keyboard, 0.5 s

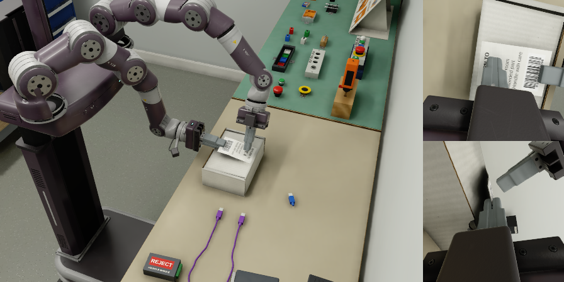R 31 963 1067, 93 8 -36, 6 -100 -5, 0. L 115 945 1036, -16 90 -40, -93 0 37, 0. Base. Camera 1059, 0 66 75, 100 0 0

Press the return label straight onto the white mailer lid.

R> s1 x1 L> a2 f6 s4
